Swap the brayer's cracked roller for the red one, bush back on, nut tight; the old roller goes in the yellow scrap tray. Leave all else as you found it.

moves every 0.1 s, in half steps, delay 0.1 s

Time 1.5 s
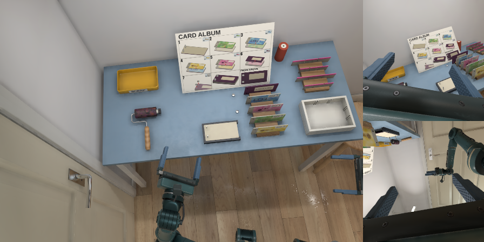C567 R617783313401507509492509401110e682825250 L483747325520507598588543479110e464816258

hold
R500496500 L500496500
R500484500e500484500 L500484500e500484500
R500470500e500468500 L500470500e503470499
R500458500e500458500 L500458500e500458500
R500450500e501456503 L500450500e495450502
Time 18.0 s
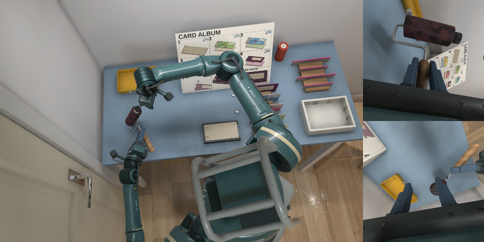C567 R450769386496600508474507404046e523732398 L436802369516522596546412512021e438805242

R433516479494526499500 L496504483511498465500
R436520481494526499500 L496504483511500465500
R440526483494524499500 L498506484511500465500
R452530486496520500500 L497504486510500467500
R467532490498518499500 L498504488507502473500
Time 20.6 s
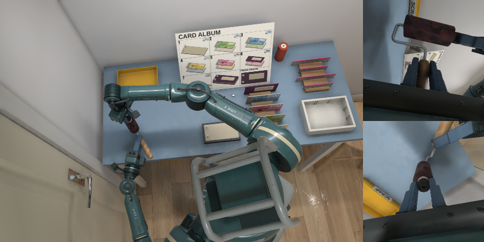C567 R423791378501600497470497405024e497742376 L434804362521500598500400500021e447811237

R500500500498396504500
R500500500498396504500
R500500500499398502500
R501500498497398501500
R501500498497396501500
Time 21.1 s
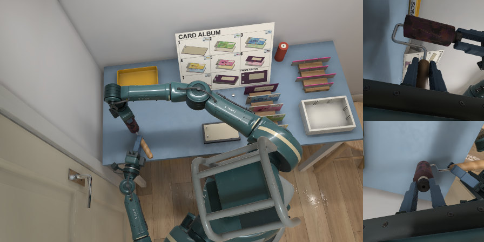C567 R423791378501600497564497423024e497741376 L434804362521500598500400500021e447811238

R501500498497396503500
R501500498497398503500
R501500498497396501500
R501500498499396502500
R501500498499396502500
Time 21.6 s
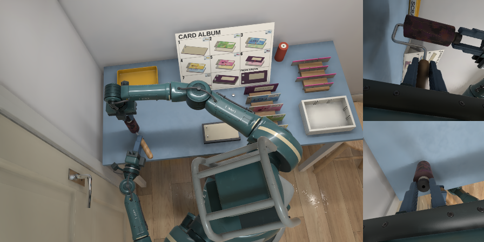C567 R423791378501600497599499511024e497741376 L435804362522500598500400500021e447811237

R500500500497396501500
R500500500497398501500
R501500498499398502500
R503500499499404502510
R503500499500442500500
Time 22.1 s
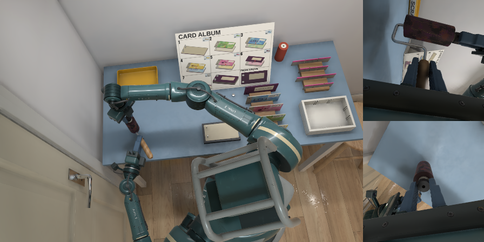C567 R423791378501600497545502589024e497741376 L435804362522500598500400500021e447811238

R500500500500480500500
R500500500
hold
hold
hold
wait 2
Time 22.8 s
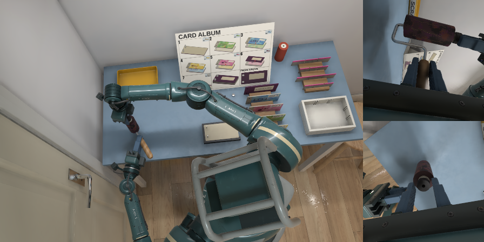C567 R423791378501600497520503598034e497741377 L435804362522500598500400500021e447811238

R500500500501546498500
R500500500501592498500
R500500500501606498500
R500500500501608498500
R500500500501606498500
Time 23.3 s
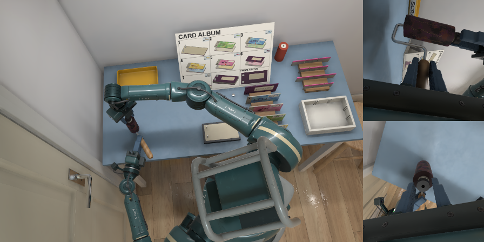C567 R423791378501600497576501565034e497741376 L435804362522500598500400500021e447811238

R500500500502606496500
R500498500502608496500
R501498498501608498500
R501500498501606498500
R500500500501608498500
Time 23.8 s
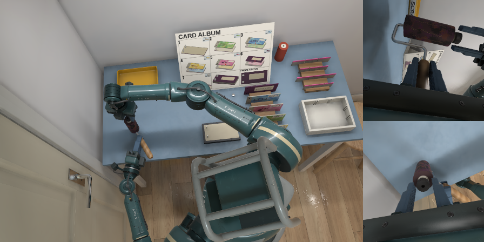C567 R423791378501600497595498469034e497741376 L435804362522500598500400500021e447811238

R500500500503606497500
R500500500503606497500
R500500500501608498500
R500500500501608498500
R500500500501606498500
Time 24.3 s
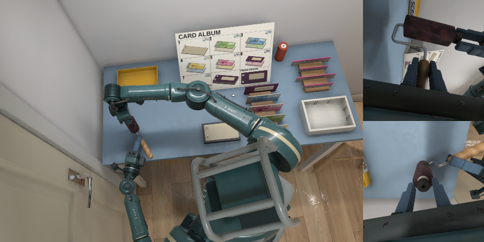C567 R423791378501600497522496403034e497741376 L435804362522500598500400500021e447811238

R500500500503608499500
R500500500503608497500
R500500500502608496500
R501500498501606498500
R502500501501606498500
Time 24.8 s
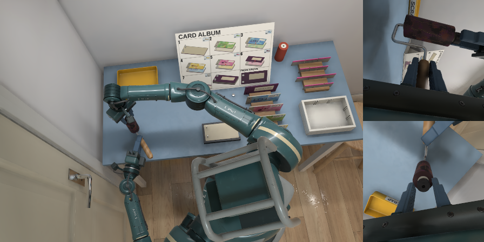C567 R423791378501600497427499431034e497741376 L435804362522500598500400500021e447811238

R502500501501606498500
R500500500502606496500
R500500500502608496500
R500498500503608499500
R500498500503606499500e503506503
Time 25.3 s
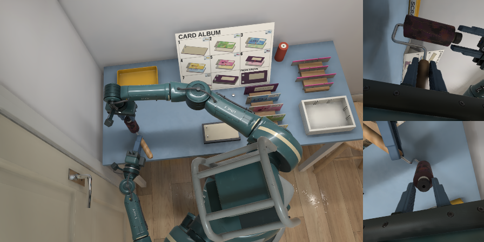C567 R423791378501600497404502527034e497741376 L434804362522500598500400500021e447811238

R500500500501606498500
R501502498502608496500
R500500500502600496466
R500498500501562498500
R500498500500520500500
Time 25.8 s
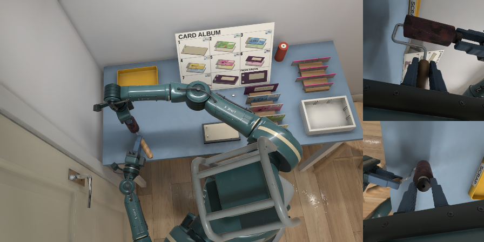C567 R423791378501600497467503594025e497742376 L435804362522500598500400500021e447811238

hold
hold
R501500498499454502500
R501500498497408501500
R500500500497394501500
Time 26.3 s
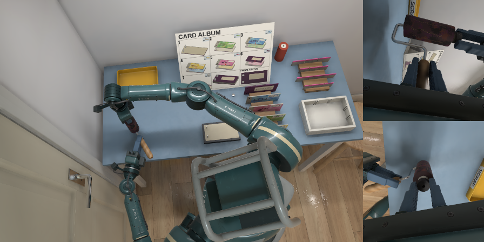C567 R423791378501600497448503586024e497742376 L435804362522500598500400500021e447811238

R500498500498392504500
R501498498497392503500
R501500498497394501500
R501500498499392502500
R501500498499392502500
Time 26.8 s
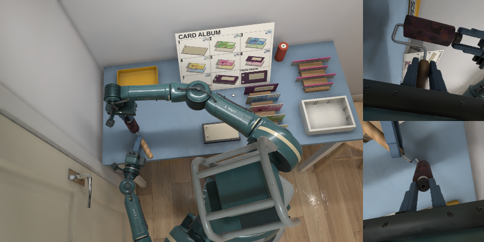C567 R423791378501600497400501500024e497741376 L435804362522500598500400500021e447811238

R502500501497394501500
R500500500497392501500
R501500498499392502500
R501498498499392502500
R502498501497392501500
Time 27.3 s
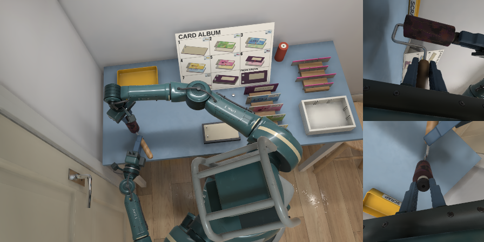C567 R423791378501600497449498414024e497741376 L435804362522500598500400500021e447811238

R502500501497392501500
R500500500499392502500
R501500498499392502500
R502500501499394502500
R502500501499392502500
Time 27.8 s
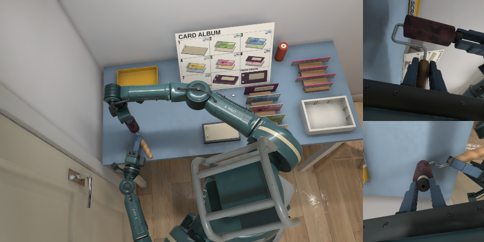C567 R423791378501600497548497412024e497741376 L435804362522500598500400500021e447811238

R502500501499392502500
R500500500499394502500
R500500500499392502500
R500500500499392502500
R500498500499392502500
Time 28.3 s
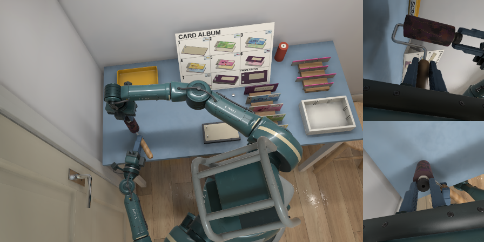C567 R423791378501600497600499496024e497741376 L435804362522500598500400500021e447811238

R500498500499394502500
R500500500499392502500
R500500500499394502500
R500500500499392502500
R500500500499400502510
